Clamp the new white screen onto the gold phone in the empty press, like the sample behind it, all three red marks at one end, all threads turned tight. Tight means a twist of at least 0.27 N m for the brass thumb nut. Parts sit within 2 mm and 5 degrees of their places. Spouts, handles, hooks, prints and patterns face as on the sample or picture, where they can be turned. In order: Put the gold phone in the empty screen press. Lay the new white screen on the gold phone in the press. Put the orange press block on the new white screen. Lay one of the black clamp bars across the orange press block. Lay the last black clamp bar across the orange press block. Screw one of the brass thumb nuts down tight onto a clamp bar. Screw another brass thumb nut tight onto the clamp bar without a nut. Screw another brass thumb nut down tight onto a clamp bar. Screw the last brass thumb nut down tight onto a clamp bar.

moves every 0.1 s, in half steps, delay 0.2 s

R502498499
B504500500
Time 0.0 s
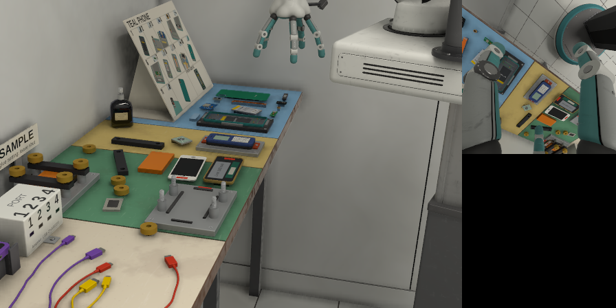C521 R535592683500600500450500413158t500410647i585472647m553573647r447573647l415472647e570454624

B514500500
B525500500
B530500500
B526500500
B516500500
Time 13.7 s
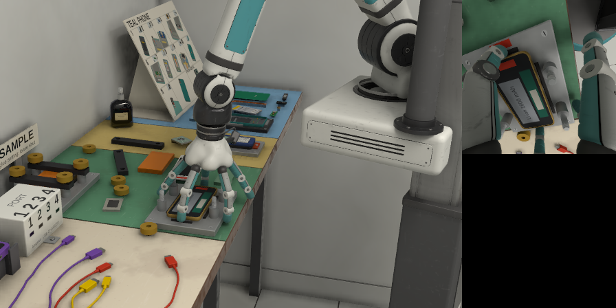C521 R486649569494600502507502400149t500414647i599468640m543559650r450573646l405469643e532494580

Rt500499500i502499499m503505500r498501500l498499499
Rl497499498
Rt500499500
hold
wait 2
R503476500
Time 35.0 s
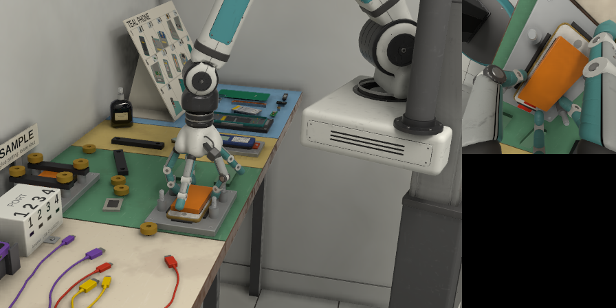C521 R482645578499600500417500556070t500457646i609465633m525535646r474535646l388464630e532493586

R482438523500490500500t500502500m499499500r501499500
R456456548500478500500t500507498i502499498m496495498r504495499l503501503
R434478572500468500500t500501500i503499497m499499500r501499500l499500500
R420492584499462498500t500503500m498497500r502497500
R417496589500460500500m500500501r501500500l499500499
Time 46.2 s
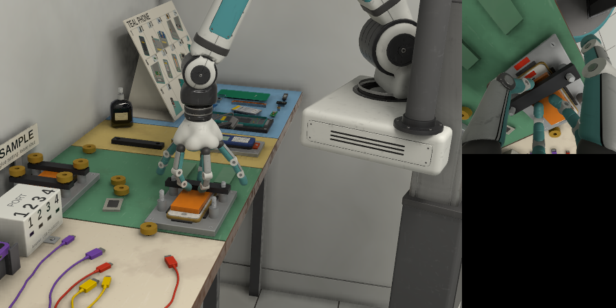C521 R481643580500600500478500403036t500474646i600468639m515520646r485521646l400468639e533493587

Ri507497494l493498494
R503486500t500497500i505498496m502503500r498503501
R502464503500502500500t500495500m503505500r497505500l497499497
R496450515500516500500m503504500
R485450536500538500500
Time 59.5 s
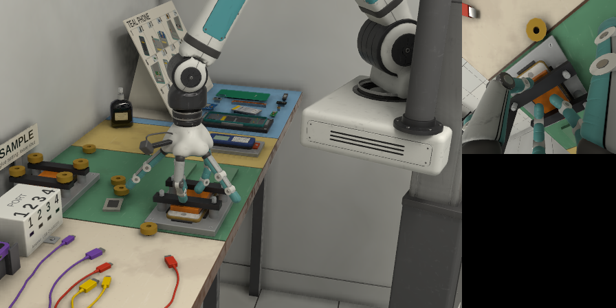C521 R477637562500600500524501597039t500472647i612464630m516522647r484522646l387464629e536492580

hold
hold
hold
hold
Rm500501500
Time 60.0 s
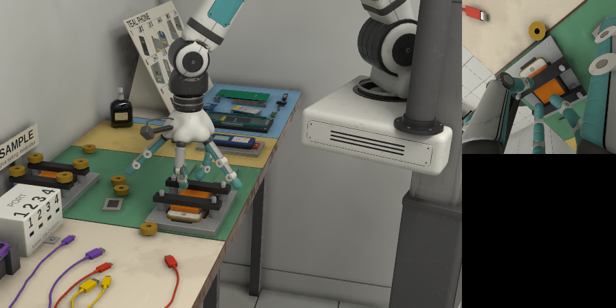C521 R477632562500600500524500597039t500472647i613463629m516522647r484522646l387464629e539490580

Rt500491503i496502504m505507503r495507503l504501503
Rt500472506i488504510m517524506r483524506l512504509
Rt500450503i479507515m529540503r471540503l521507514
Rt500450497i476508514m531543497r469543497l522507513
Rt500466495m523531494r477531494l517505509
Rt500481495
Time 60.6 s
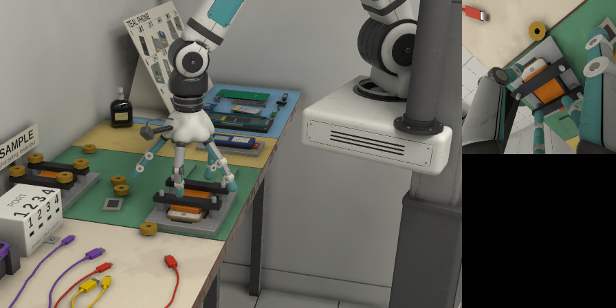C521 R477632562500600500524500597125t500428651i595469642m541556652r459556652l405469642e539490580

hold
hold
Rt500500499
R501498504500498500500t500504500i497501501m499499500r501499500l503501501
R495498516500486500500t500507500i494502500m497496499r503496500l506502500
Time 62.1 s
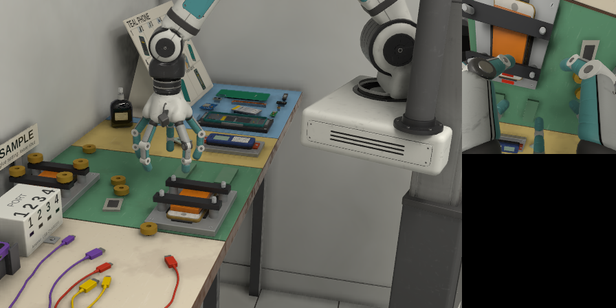C521 R462632594500600499429501570112t500432647i558481647m536550647r464550647l442481647e531494594

R455498583501416502500t500509500i488503500m493491500r507490500l511504500
R448498578501416502500t500509500i489503500m493490500r507490500l511504500
R446498575503418500500t500509500i489503500m493490500r507490500l512503500
R441498571503418500500t500510500i489504500m493490500r507490500l512503500
R436498568501416502500t500510500i490503500m493491500r506491500l511503500
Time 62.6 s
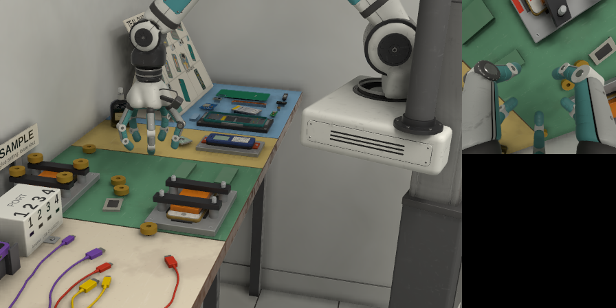C521 R448632616500600500400500500080t500445647i542486647m526536647r474536647l458487647e523501603

R430498564500416500500t500511500i495502500m497496500r503495500l505502500
R429498562500420500500t500511500i496501500m497496500r502497500l504501500
R428498564501424502500t500512500l502501500
R428498564500432503500t500502500i495502499m497496499r503496499l505502499
R428498564501448502500t500506498i489504496m493490496r507490496l511504496
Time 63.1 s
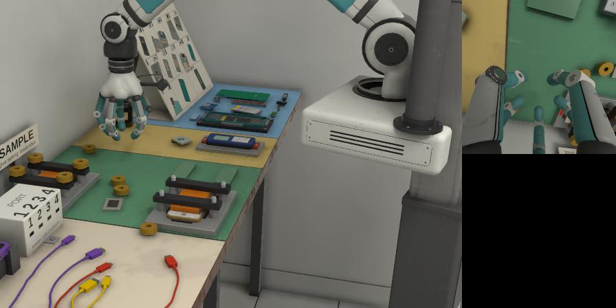C521 R429632633501600500427500432055t500462647i532489647m520528647r480528647l468489647e512514611

R431502561501466502500t500502500i501500500m500501500r500500499l499500500
R441512551501480502500t500505499i497501499m498498499r502497499l503501499
R454522542501488502500t500501501i506498502m504505502r497505502l494498502
R467532529
R479538518
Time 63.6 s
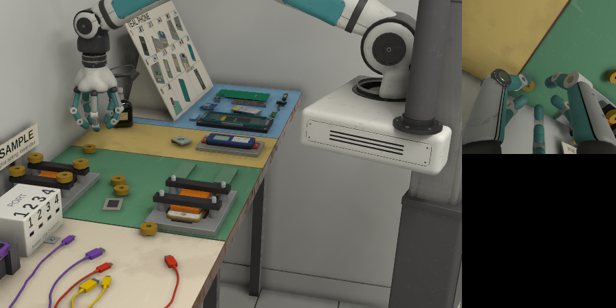C521 R412635648501600500451500413045t500467646i528491645m517524646r483524645l472491645e503536619

R492540509
R500534503r499501500
R503520500
hold
hold
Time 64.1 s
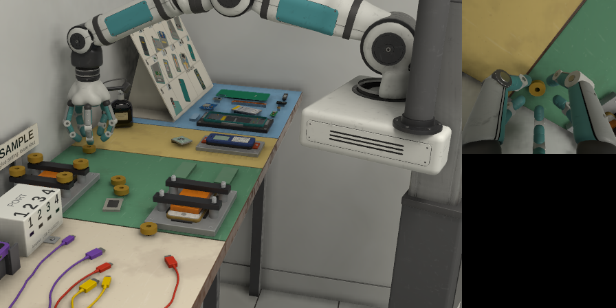C521 R409645650500600500451500413050t500467647i532490646m520527647r481527647l469490647e500546620

hold
R496508501
R491518502
R494524502
R498520501
R500516500
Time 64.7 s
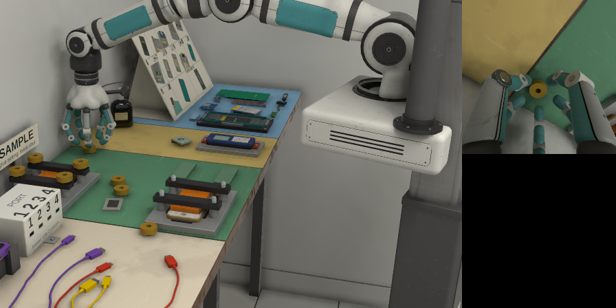C521 R407648650500600500451500413051t500467647i532490646m520527647r480527647l468490647e499551620

R503514500
R503508500
hold
hold
hold
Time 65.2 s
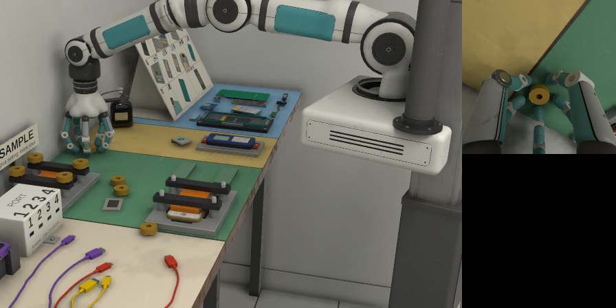C521 R407652650500600500451500413051t500467647i532490646m520527647r480527647l468490647e498554620

Rt500504500i497501500m498497500r502497500l503501500
Rt500507500i494502500m496494500r504494500l507502500
Rt500510500i491503500m494492500r506492500l510503500
Rt500506500i494502500m496495500r503495500l506502500
Rt500504499i494502498m496495498r504495498l506502498
Rt500501500i499500500m499499500r501499500l501500500
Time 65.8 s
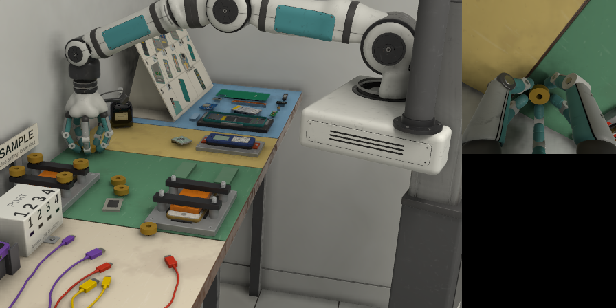C521 R407652650500600500451500413034t500475647i525492647m515520647r485521647l476492647e498554620

Rt500504500i496501500m498497500r502497500l504501500
Rt500502499i498501499m498498499r501498499l502501499
Rt500505498i493502497m496494497r504494497l507502497
Rt500507496i489504494m493490494r507491494l511504494
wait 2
R503474500i490503495l510503495
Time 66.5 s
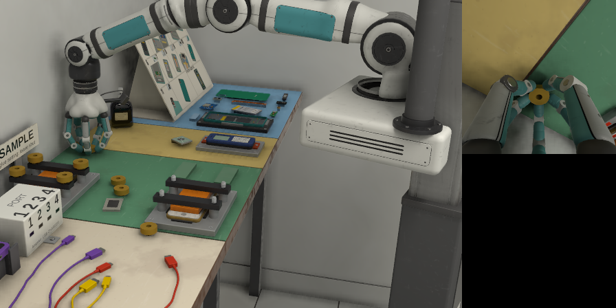C521 R407652650500600500451500413028t500478646i522493646m513518646r487518645l479493646e498554620

R503448500
R504426499
R508422497
R517422490
R531432477
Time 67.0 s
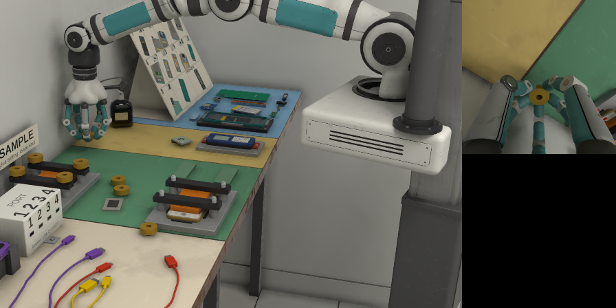C521 R407639650500600500451500413028t500478646i522493646m513518646r487518645l479493646e500545620

R549454462498494501500
R566478448500490500500
R579492439499478498500
R586496431499462498500
R592498427500446500500
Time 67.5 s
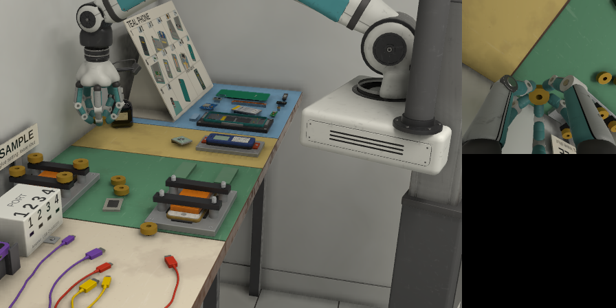C521 R421629639500600500459500409028t500478646i522493646m513518646r487518645l479493646e509520614

R596498424500434500500m493492495r506493496l510502495
R594498425499430498500
R592498427499428498500
R594498425499428498500
R595498427499428498500
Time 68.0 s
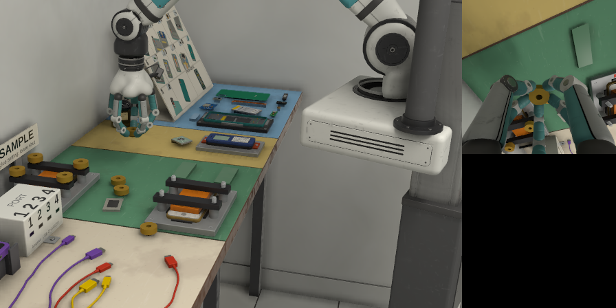C521 R445629619499600500516500401028t500478646i522493646m513518646r487518645l479493646e523501604

R594498425500428500500
R592498427500428500500
R592498427500428497500
R592498427499428498500
R592498427500428500500
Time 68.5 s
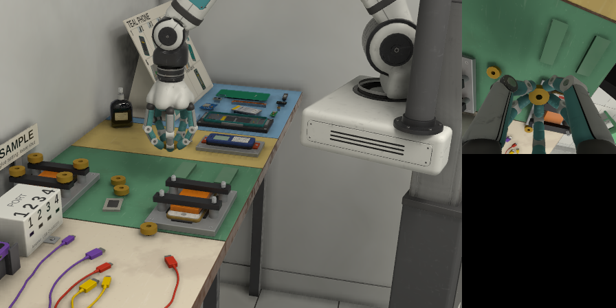C521 R469629599500600500574501433028t500478646i522493646m513518646r487518645l479493646e537490595

R592496427500430500500
R586502431499434498500
R574510442499444498500
R553520461499460498500
R529530479499478498500
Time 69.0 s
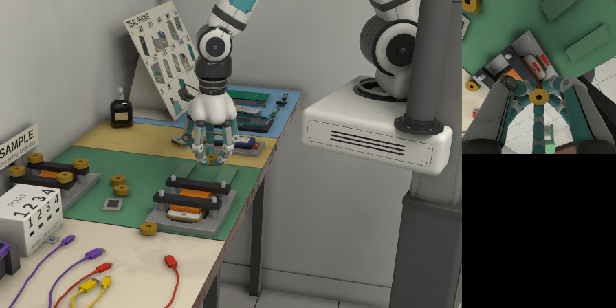C521 R492630580499600501599501489028t500478646i522493646m513518646r487518645l479493646e550484588

R511528492
hold
R501500502498500501500
Ri490502495r507494496l510501495
hold
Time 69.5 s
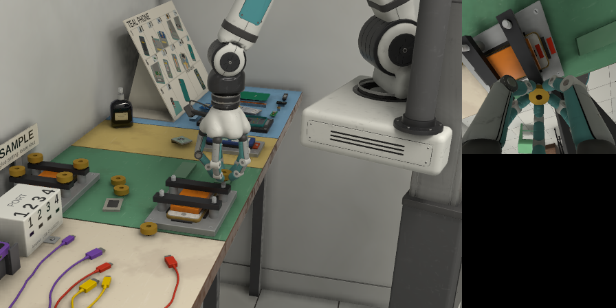C521 R495635577500600500600500499028t500478646i522493646m513518646r487518645l479493646e547485587

R501502502
R501510502
R501516502
R501516502
R501512502
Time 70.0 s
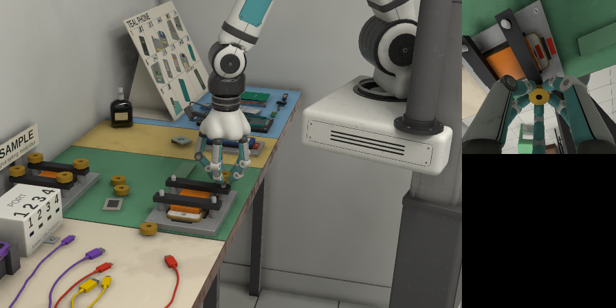C521 R495637577500600500600500499028t500478646i522493646m513518646r487518645l479493646e545486586

hold
hold
hold
R503500500500544500500
R503500500500588500500
R503500500500608500500
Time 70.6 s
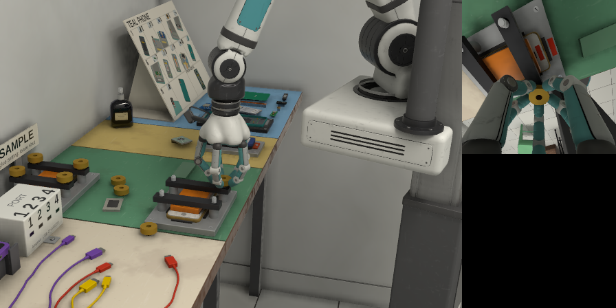C521 R495639577500600500600500495028t500478646i522493645m513518646r487518646l479493646e543487586

R503500500500610500500
R502500503500610500500
R502500503500610500500
R503500500500610500500
R503500500500610500500
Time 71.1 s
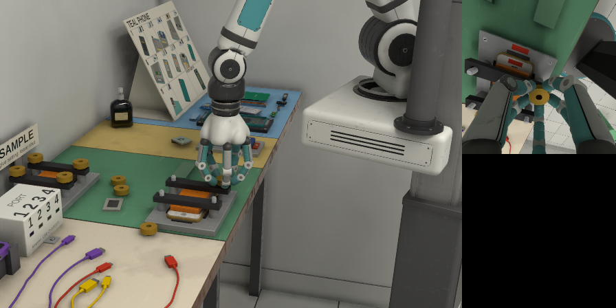C521 R495639577500600500552500415028t500478646i522493645m513518646r487518645l479493646e543487586

R504500502500610500500
R504500502500610500500
R503500500500608500500
R503500500500608500500
R504498502498608501500
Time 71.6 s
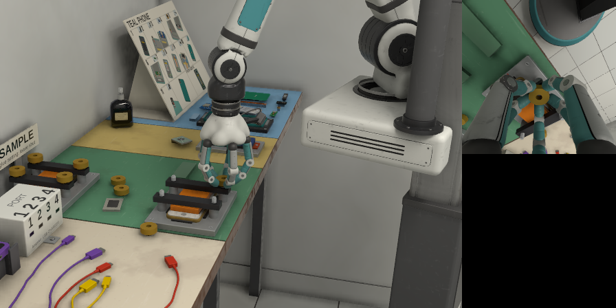C521 R495639577500600500455500411028t500478646i522492645m513517646r487518645l479493646e543487586

R504498502498610501500r506493496
R503500500500610500500
R503498500499608498500
R503498500500608500500
R503500500500610500500
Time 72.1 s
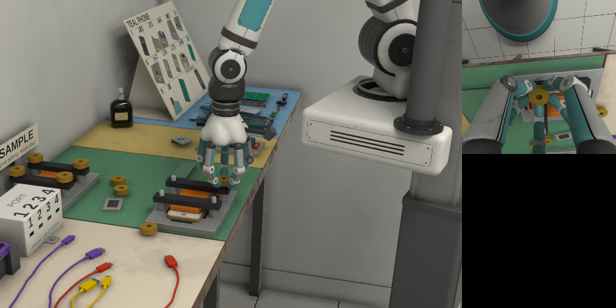C521 R495639577500600500401500489028t500478646i522493645m513518646r487518646l479493646e543487586

R503498500498610501500
R501498502498608501500
R501498502500608500500
R503498500500608500500
R503498500500608500500
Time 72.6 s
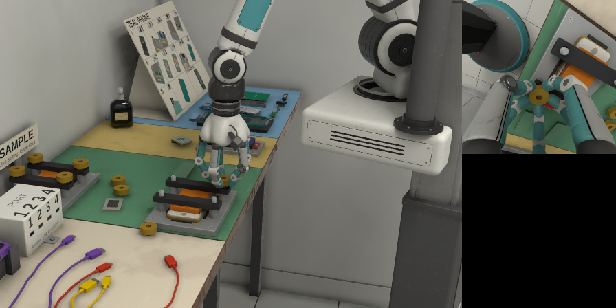C521 R495639577500600500437500578028t500478646i522492645m513517646r487518645l479493646e543487586

R503498500500610500500
R503498500500610500500
R503498500500608500500
R501498502500608500500
R501498502500608500500
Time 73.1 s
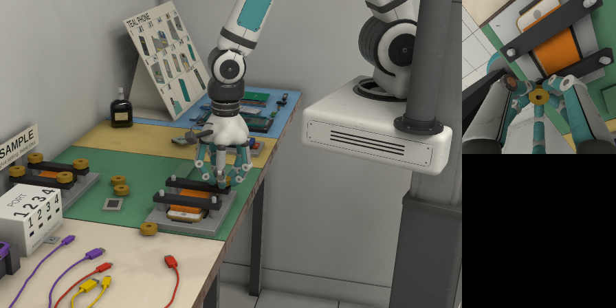C521 R495639577500600500532500595028t500478646i522492645m513517646r487518645l479493646e543487586

R503498500501608502500
R503498500501582502500
R501498502500538500500
hold
hold
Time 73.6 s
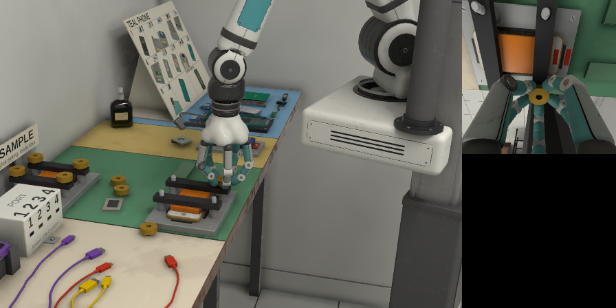C521 R495639577500600500593500538028t500478646i522492645m513517646r487518645l479493646e543487586

Rt500505497i493502497m495494496r504495497l507500497
R503498500498496501500t500501499i498501499m498498499r501498499l502500499
R503498500498494501500t500499500i501500500m500501500r500501500l499500500
R501498502500486500500m500501500r500501500
R501498502500450500500t500499500m501501500r500501500l499500500
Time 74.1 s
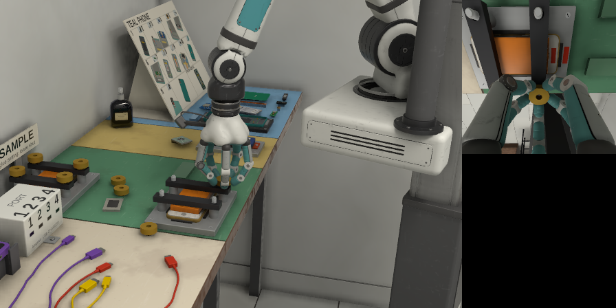C521 R495639577500600500592500539029t500477646i523492646m513518646r486518646l478492646e543487586

R503500500500414500500i501499500r500501500
R504498502501396502500t500498500m502501500r500501500l499500500
R503498500501392502500
R503498500500392500500i500500499
R501500502500392500500i499500500
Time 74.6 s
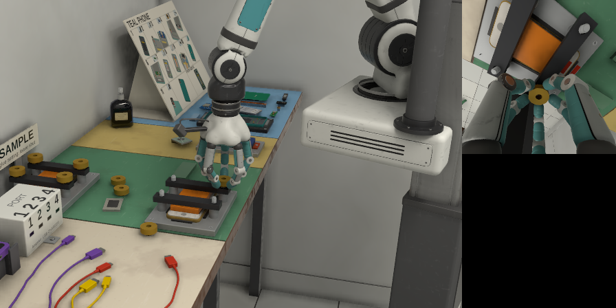C521 R496639577500600500542500591034t500475646i524492646m515520646r485520646l476492646e544487586

R501498502500392500500m500501500
R501498502500392500500t500499500i501500501r499501500l499499500
R501498502500392500500m501502500r499502500l498499500
R503500500500392500500i502500500
R503498500500394500500
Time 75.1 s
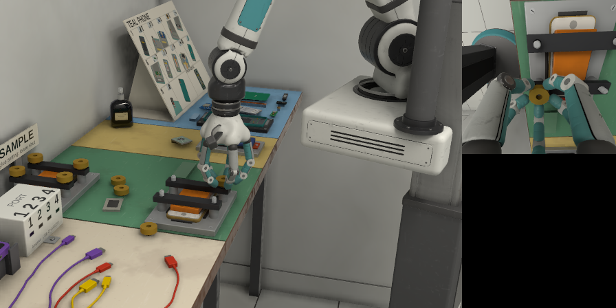C521 R495639577500600500447500585036t500474646i524492646m515521646r485521646l476492646e543487586

R503498500500394500500t500499500i501500500
R501498502500392500500l500500501
R501498502500392500500t500499501
R501498502500392500500
R503498500500392500500
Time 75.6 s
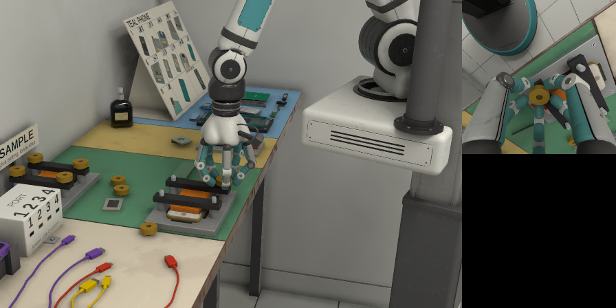C521 R495639577500600500400500502038t500473646i525492646m516522646r484522646l474491647e543487586

R503500500500392500500
R503500500500392500500
R501498502500392500500
R501498502501392502500
R503498500501394502500
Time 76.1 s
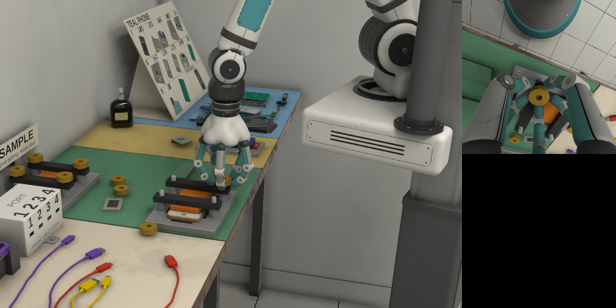C521 R495639577500600500444500417039t500472647i525492646m516522646r484522646l474491647e543487586

R503498500500394500500
R501498502500392500500
R501498502500392500500
R503498500500392500500
R503498500500392500500
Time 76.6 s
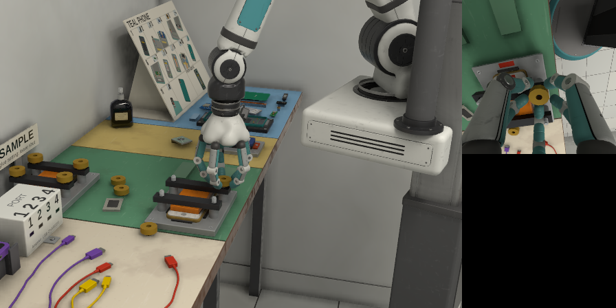C521 R495639577500600500539500408039t500472647i525492646m516522646r484522646l474491647e543487586

R503500500500392500500
R501500502500392500500
R501498502500394500500
R503498500500420500500
R503498500498462501500
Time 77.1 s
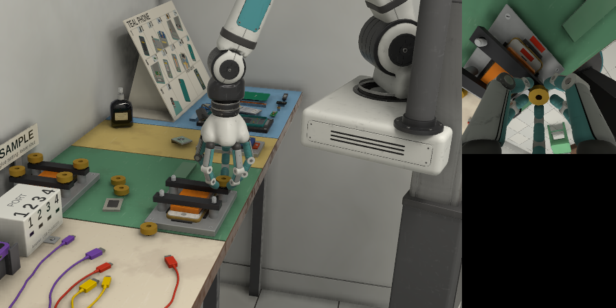C521 R495639577500600500598500482039t500472647i525492646m516522646r484522646l474491647e543487586

hold
hold
Rt500501500i501500501l501501500
R503498500501502502500t500505500i498501501m498498501r502498501l504502500
R503498500501504502500t500506500i496501501m497497501r502497501l505502500
R501498502500508500500t500506500i495502500m497496500r502496500l505502500
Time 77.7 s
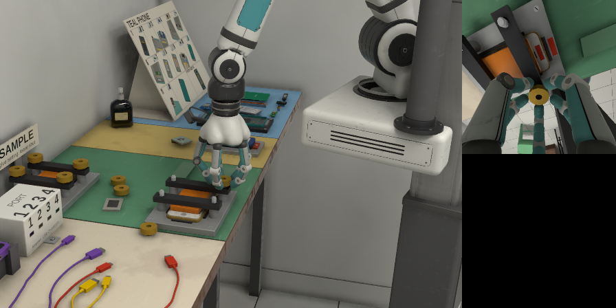C521 R495639577500600500600500499038t500473647i526492647m516522646r484522646l475492647e543487586

R501498502500516500500t500502499i497501499r501498499l502500499
R504500502500550500500t500504497i495502497m497496497r503496497l505501497
R504500502500586500500t500507496i492503495m495493495r506492495l510502495
R503498500500604500500t500509496i490503495m494492495r506491495l511503495
R503498500500608500500t500510496m494492495r506491495l512503494
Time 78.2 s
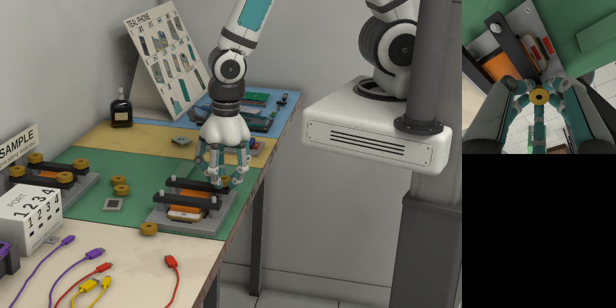C521 R495639577499600500596501472030t500476647i521493646m513519646r486519646l478493646e543487586

R503496500500608500500t500509496
R503496500500608500500
R503496500500608500500
R503496500498608501500
R503496500498608501500
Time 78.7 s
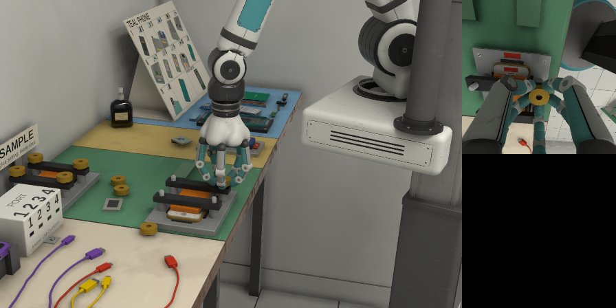C521 R495639577500600500529500404029t500477647i521493646m513518646r487519646l479494646e543487586

R503496500500608500500
R503496500500608500500
R503496500500608500500i491504495r505490495
R503496500498608501500
R503496500498606501500
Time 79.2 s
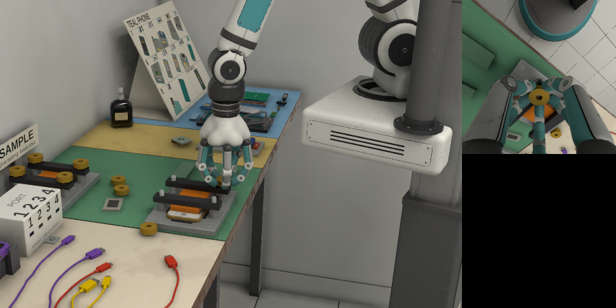C521 R495639577500600500436500423029t500477647i521493646m513518646r487519646l479494646e543487586

R503496500500608500500
R501496502500608500500
R501496502498608501500
R503496500498608501500
R503496500500608500500
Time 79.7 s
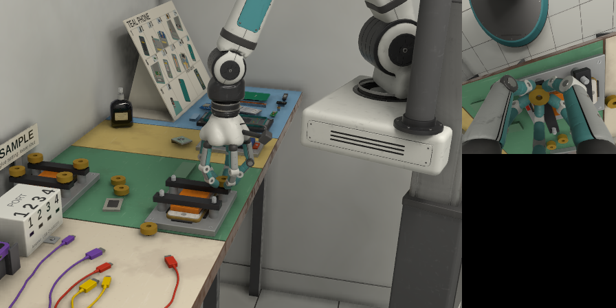C521 R495639577500600500401500512029t500477646i521493646m513518646r487519646l479494646e543487586

R501496502500608500500
R501496502500608500500i491503496r504490495
R503496500498608501500
R503496500498608501500
R504496502500608500500
